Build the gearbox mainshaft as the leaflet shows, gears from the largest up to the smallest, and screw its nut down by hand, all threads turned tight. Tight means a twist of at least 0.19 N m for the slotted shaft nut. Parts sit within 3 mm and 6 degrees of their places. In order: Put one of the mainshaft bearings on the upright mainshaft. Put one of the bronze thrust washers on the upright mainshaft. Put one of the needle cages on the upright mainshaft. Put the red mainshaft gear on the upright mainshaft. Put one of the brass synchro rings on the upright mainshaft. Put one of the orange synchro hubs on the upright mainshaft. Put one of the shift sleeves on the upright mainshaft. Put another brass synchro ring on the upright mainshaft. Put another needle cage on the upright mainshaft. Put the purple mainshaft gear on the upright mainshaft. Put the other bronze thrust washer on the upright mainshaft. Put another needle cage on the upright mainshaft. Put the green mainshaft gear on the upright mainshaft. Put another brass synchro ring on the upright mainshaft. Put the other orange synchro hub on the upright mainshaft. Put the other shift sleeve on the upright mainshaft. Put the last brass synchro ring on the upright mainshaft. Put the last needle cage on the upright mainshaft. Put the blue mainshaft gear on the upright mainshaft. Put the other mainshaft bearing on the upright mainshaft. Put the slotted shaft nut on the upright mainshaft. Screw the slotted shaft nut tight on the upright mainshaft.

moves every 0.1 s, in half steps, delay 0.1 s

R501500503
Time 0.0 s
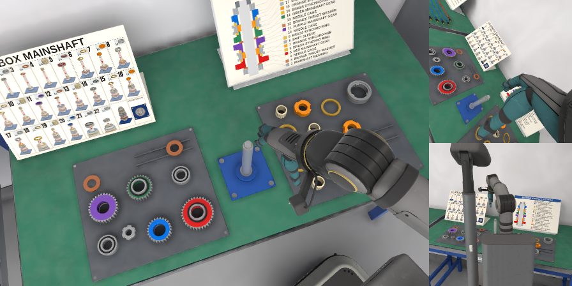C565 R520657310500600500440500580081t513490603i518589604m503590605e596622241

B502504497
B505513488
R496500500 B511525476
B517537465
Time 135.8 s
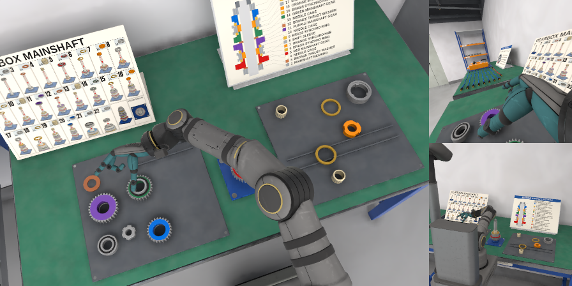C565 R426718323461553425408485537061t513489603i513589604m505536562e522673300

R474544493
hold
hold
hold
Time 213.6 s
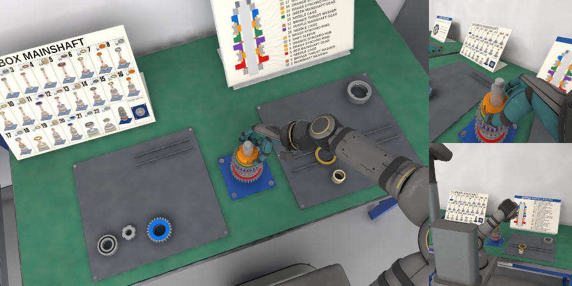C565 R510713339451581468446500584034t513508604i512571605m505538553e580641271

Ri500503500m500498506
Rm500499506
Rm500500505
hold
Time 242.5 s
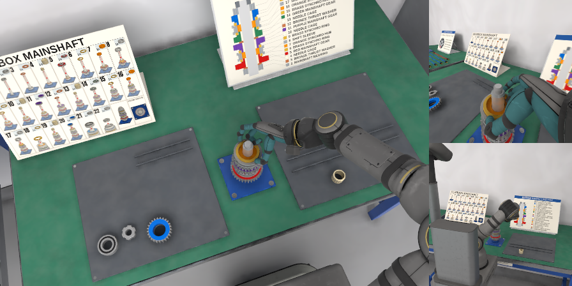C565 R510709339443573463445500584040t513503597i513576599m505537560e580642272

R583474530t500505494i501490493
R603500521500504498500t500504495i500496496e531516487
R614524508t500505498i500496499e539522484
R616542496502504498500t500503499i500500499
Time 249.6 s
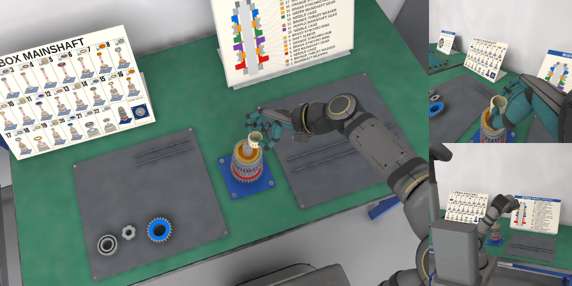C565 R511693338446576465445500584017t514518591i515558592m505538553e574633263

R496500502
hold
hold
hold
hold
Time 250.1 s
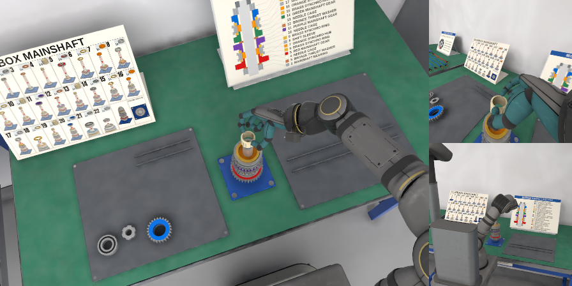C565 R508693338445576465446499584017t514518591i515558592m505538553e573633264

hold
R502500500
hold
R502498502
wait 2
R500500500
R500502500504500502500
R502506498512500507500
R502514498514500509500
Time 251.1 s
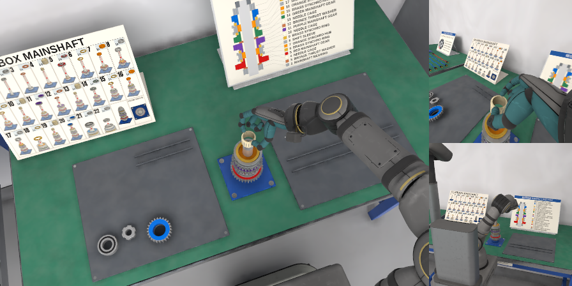C565 R508693339445576465446499584017t514518591i515558592m505538553e574633264

R500522498
R500530500
R500534500
R500538500
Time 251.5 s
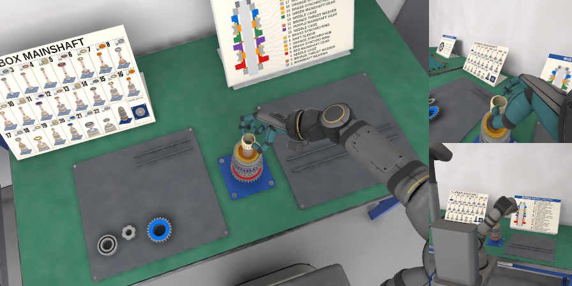C565 R508696338442576470446492584017t514518591i515558592m505538553e578636264

R500544500
R500544500
R500538500
R500526500
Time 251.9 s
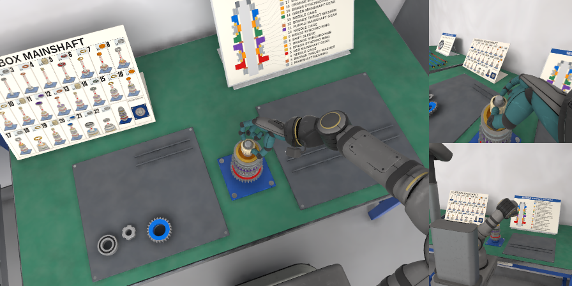C565 R508704338442576470446492584017t514518591i515558592m505538553e580639267

R500514500
hold
hold
hold
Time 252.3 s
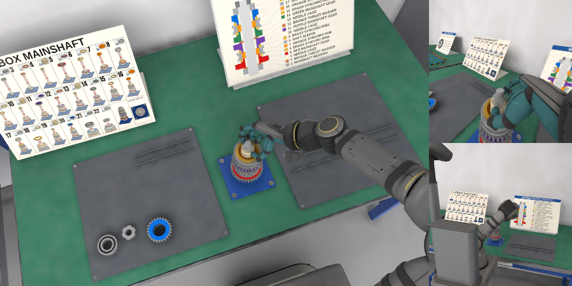C565 R508708338442576470446492584017t514519591i515558593m505538553e582641269

Rt500502499i500497498
Rt500499500i500499500
Ri500501500
Rt500498500i500502500
Rt500497500i500503500
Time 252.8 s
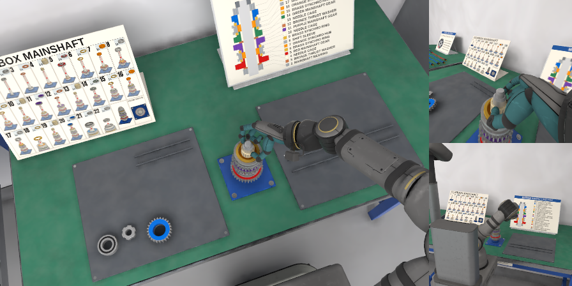C565 R508708338442576470446492584018t514518591i514559593m505538553e581641269

Rt500497500i500503500
Rt499497500i499505500m500499503
Rt499499500i499503499m500499506
Rm500498506
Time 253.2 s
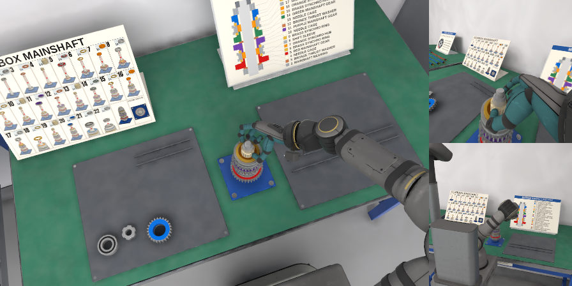C565 R508708338442576470446492584023t514515591i514562593m505538553e581641269

Rm500499506
Rm500500504
hold
hold
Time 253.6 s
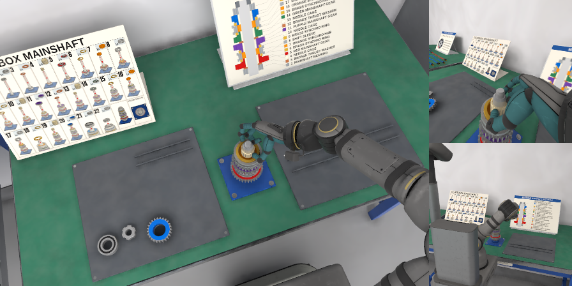C565 R508708338442576470446492584023t513514591i513564592m505536561e581641269

R504476502m500500501
R504452504t500497500i500503500m500500501
R496426498500498498500t499492502i499508503m500500501
R479416485500496498500t499488509i499514510
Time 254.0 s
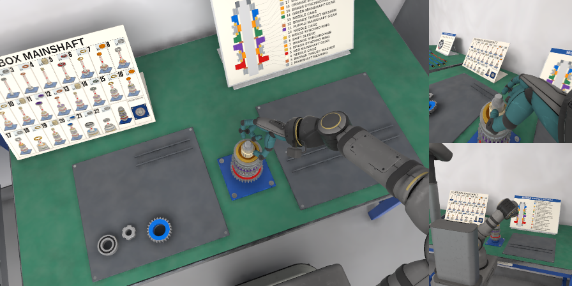C565 R509704338442576470446492584024t513514591i513565592m505536562e580639267

R448430465500492496500t500486512i500517513
R420456450498490496500t500484510i500513509
R403486441498488496500t503486504i501507503
R399508439498488496500t501491501i501505500
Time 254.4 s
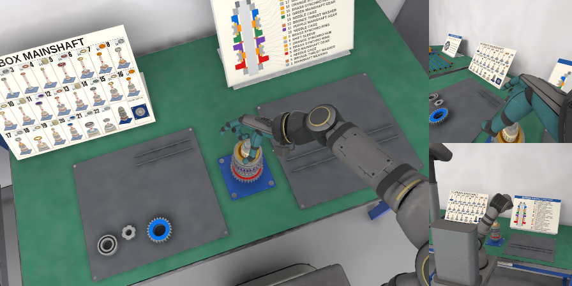C565 R499691332446578467442493581052t513496603i512585604m505537562e573632261

R403532439500486496500t500496500i500504499
R409552443500486494500
R416570450500486494500
R424582454498488494500
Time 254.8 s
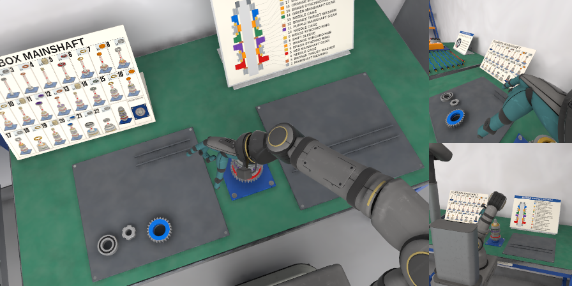C565 R481698321452579463435496576061t513490603i513589604m505537562e567630263

R432590459498488496500
R434594459500488496500
R436594461500488494500
R436592461500490494500
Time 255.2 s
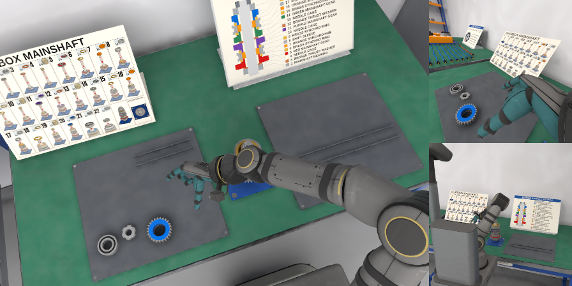C565 R469714313457580458429498570061t513490603i513589604m505537562e564636276

R444580465
R455564472502496498500
R475538483
hold
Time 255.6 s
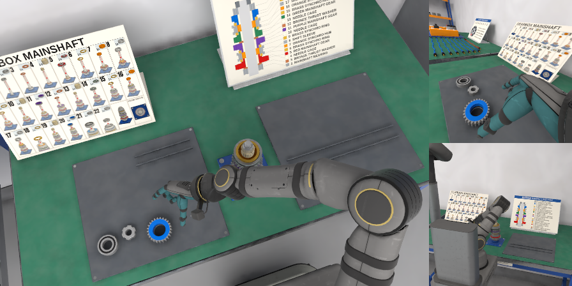C565 R459728307461581457425500567061t513490603i513589604m505537562e558645288

hold
hold
hold
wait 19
R494514492t499505501i500495502
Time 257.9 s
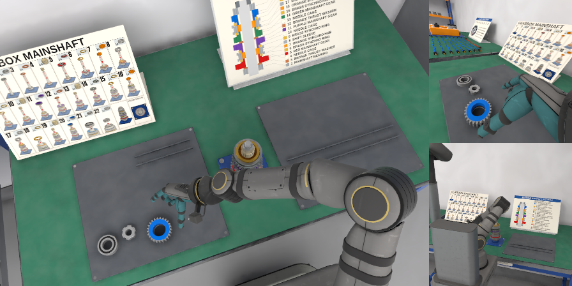C565 R458729306461581457426500567061t513490603i513589604m505537562e557646289

R487530483
R479546475t500504501
R475552473
R477550475
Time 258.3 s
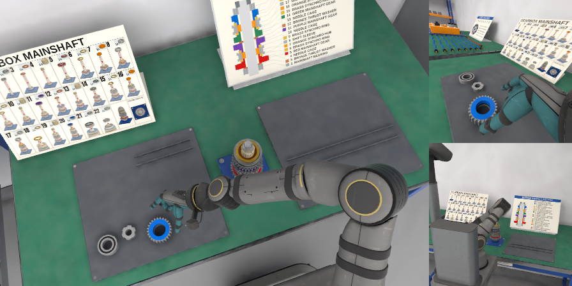C565 R456735303461581457425500567054t513494604i513585605m505537562e556650293

R481542479
R487530483
R491522488
hold
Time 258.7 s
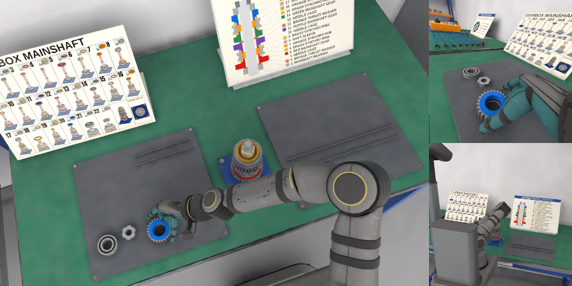C565 R452742299461581457425500567054t513494604i513584605m505537562e554658298

R498504498
hold
Rt500503500i500499500
Rt500505500i500496500
hold
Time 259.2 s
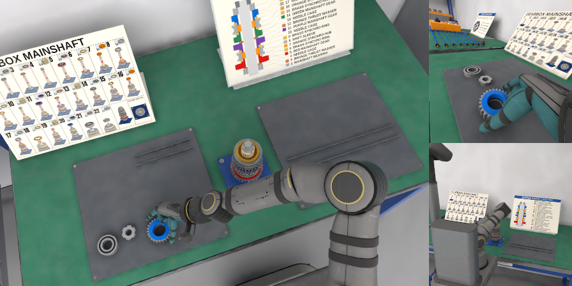C565 R452743299461581457426500567053t513495605i513584606m505537562e553659299

Rt500504500i500496500
Rt500505500i500496500
Ri500496500
Rt500505500i500496500
Rt500499500i500496500
Rt500504500
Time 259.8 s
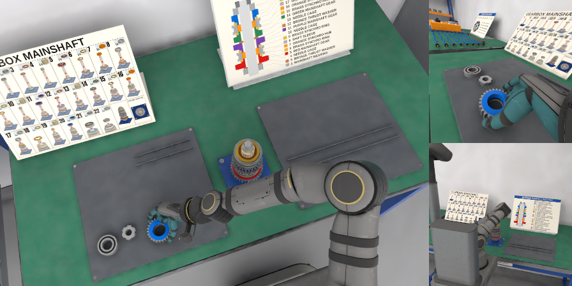C565 R452743299461581457426500567043t513501604i513576605m505537562e553659299

Rt500513500i500488500m500500498
Rt501523499i501481499m500500497
Rt501524499i502479499
Rt501525498i502477498m500500497
Rm500500497
hold
Rm500500497
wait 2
R502484502m500500498
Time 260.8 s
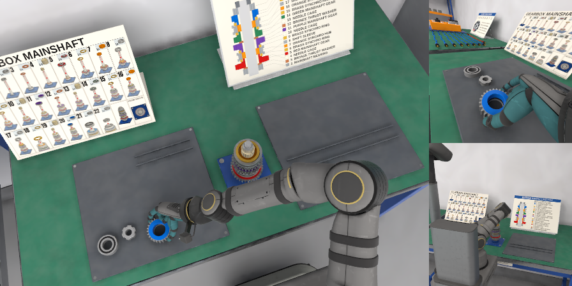C565 R452743299461581457426500567039t513504605i513575605m505537556e553659299

R504468504
R512450509
R521438515500502500500m500501498
R535430524500504500500
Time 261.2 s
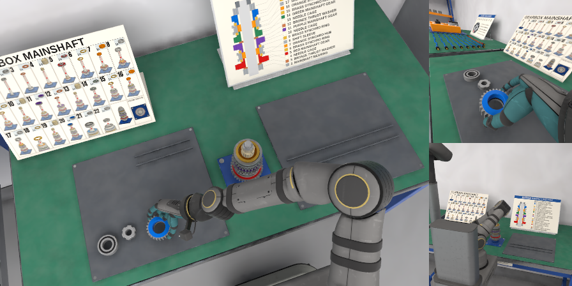C565 R453738300461581457426500567039t512504605i513575605m505537554e553655296

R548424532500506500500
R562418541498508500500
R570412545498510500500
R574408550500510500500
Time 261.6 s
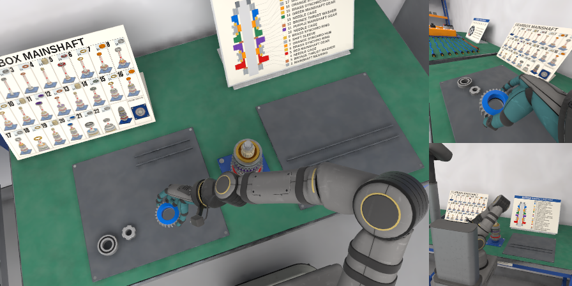C565 R462724306459581459429500570040t512504605i513575605m505538553e559643286

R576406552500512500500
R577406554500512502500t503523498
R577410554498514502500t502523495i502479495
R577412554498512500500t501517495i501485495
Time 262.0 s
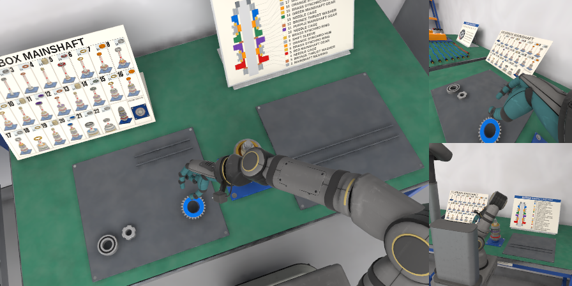C565 R475707315456581462434499575008t514525603i514553604m505538553e564632270

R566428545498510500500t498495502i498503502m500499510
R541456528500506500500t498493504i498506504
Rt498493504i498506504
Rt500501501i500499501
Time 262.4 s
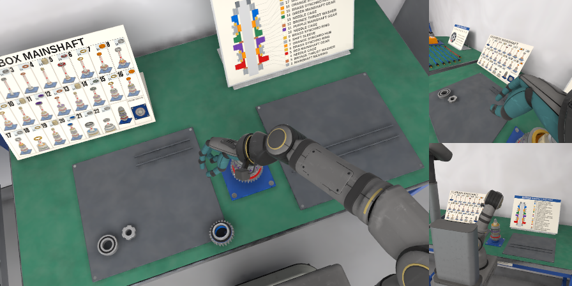C565 R485696322454581464439500579003t513528603i513551604m505536559e565628260

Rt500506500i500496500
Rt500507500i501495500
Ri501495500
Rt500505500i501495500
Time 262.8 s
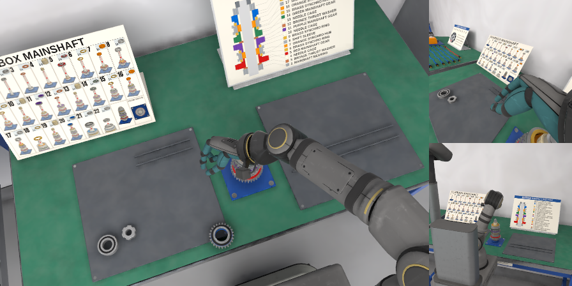C565 R485696322454581465439500579000t513530605i513549605m505537562e565628260

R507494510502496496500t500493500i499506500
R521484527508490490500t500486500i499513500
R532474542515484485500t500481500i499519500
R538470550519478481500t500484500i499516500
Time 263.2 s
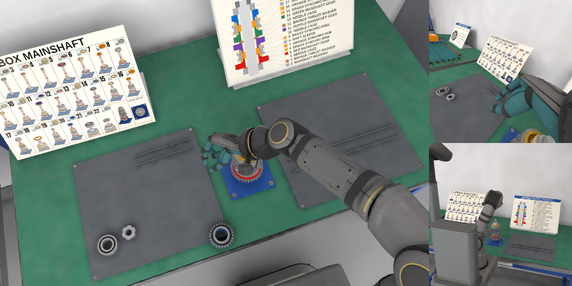C565 R488694325458584466436499577008t513525605i513554606m505537562e564628260

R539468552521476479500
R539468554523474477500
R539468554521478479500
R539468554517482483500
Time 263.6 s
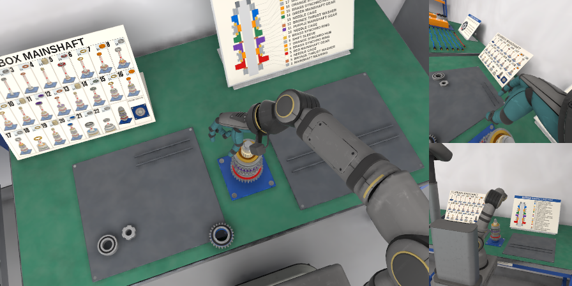C565 R495688334474593472425499566026t513513605i512566606m505537562e562629263

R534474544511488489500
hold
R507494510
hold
